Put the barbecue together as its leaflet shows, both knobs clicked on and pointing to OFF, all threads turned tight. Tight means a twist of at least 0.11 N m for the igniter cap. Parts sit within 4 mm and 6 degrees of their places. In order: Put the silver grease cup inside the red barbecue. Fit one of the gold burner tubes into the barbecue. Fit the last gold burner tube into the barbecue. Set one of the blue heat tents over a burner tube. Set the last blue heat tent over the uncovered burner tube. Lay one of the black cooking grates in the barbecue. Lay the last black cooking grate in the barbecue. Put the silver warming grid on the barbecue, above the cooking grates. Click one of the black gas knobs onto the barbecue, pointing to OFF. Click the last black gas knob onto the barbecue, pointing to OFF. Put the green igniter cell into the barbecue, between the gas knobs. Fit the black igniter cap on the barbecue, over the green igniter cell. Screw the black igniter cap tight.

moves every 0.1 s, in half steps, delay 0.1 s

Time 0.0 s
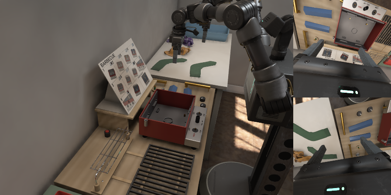C532 R592621626500600500472500404110e655553635 L538621544500600500472500404110e589551489

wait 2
R503498504
R508498509498500502500
R513496514496498503500
R520496519497498505500
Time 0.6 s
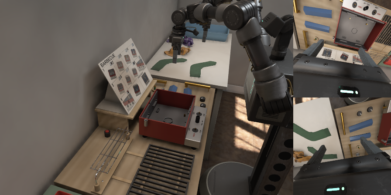C532 R593621627499600499472499404110e657554637 L538621544500600500472500404110e589551489

R525496524497496505500
R530496529495496507500e546510516
R534496532493494507500e554514518
R539500534491494508500e559520524
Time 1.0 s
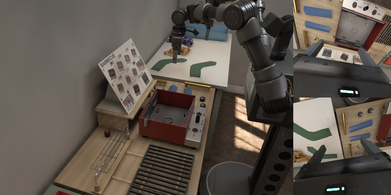C532 R599620633494600495476494403110e666556640 L538621544500600500472500404110e589551489

R543504535490492510500e562528527
R545508536488490510500e567534530
R547512534488488512500e569542532
R546520530486484515500e569550534
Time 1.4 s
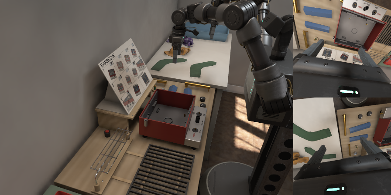C532 R608621640487598486483484403110e680563647 L538621544500600500472500404110e589551489

R546526526484482515500e568560536
R543532523485478517500e564568537
R540538517485476519500e560576536
R532544510484472521500e551582535
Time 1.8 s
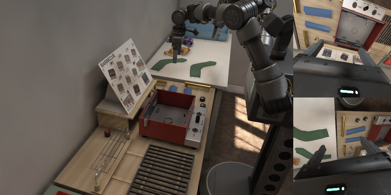C532 R617628645478594473500473404110e693577654 L538621544500600500472500404110e589551489

R525548503484468521500e543588535
R516552497486464523500e531590535
R506554491486462525500e520590533
R499554484489460527500
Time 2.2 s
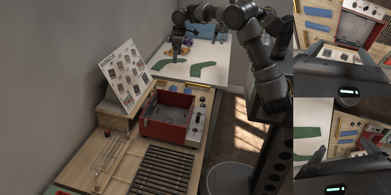C532 R620638644471586457528465411110e700595661 L538621544500600500472500404110e589551489

R490554477491456528500
R482552471493454530500e483590530
R475550466494452532500e471588528
R468546461496448533500e458580526
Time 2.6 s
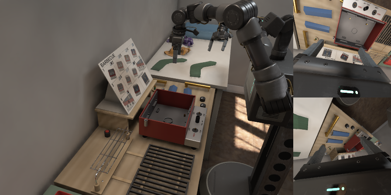C532 R617648639470577443561470427110e697613667 L538621544500600500472500404110e589551489

R464542458500448533500e447564522
R461538456504448534500e442552519
R460532459508448533500e440544515
R462528460510448533500e437532512
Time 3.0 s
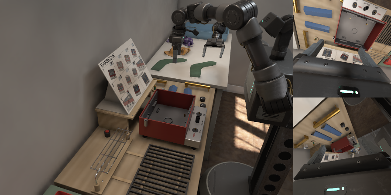C532 R609656631476571434588489455110e686625671 L538621544500600500472500404110e589551489

R461526465512448532500e435516510 Le498498500
R462524468514448532500e438504507
R464520470518448531500e436496506
R467516474520448529500e434488504
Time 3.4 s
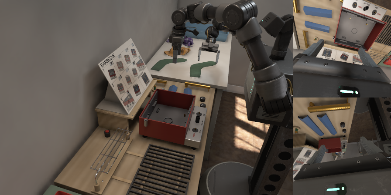C532 R602661624484573434599512490110e673627673 L538621544500600500472500404110e589551489

R470514479521450527500e440476503
R473512485521450525500e443466498
R476508490523452524500e448462495
R479504496525452524500e452456493
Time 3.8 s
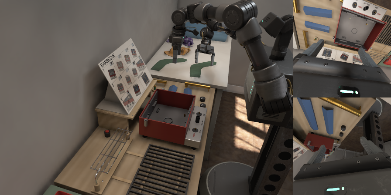C532 R596664621492581441592529527110e661621673 L538621544500600500472500404110e589551489

R482502501526454522500e457448490
R485500507526456518500e461444487
R486496515527458515500e467442486
R490494520527460513500e473442485
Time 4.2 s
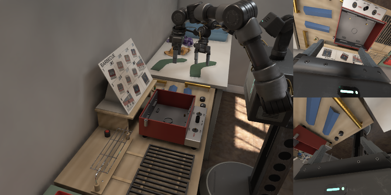C532 R593664622497589455574532559110e653610670 L538621544500600500472500404110e589551489

R493490526527462513500e481442483
R495488529527466511500e488440482
R500484533526470507500e492442481
R500482535523472506500e496444480
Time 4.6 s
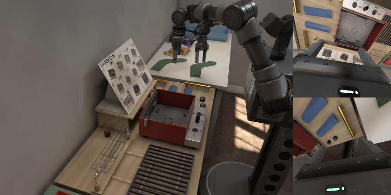C532 R592662628499596472555524580110e650598667 L538621544500600500472500404110e589551489

R503482536523474506500e500446480
R505482536521476504500e505450481
R506480533521480502500e503456481
R506480531519482503500e505460483
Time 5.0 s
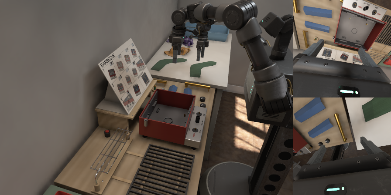C532 R592658635500599486539513591110e651588663 L538621544500600500472500404110e588551489

R507482529516484501500e507464484
R507482527514486499500e507468484
R506484523510490500500e508474486
R506486519508492501500e508480490
